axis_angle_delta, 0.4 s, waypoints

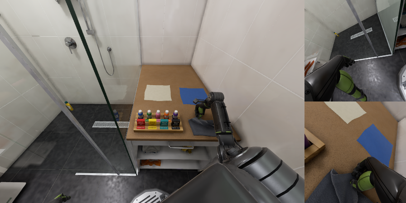R 372 -561 838, -26 11 -96, 88 -39 -28, 8, tips 15 33 125, 21 57 124, 4 57 124, -12 56 121, -28 58 109. L 280 320 724, -17 0 -99, -99 0 17, 96, tips 15 12 123, 21 -106 124, 4 -106 125, -13 -107 122, -28 -104 102. Base. Head -27 42. Camera 94 -38 1421, 66 -34 -67, -45 -89 0

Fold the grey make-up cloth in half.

right position: 0.4 -0.1 -0.2; rotation: 0.38 -0.83 0.41 0.1; gripper: 0.9; thumb: 0.0 0.3 -0.1; index: 0.1 0.4 0.1; middle: 0.0 0.1 0.1; ring: 0.0 -0.2 0.0; little: 0.0 -0.2 0.0
left position: 0.0 0.0 0.0
base: 0.0 0.0 0.0
head: -0.2 -0.1
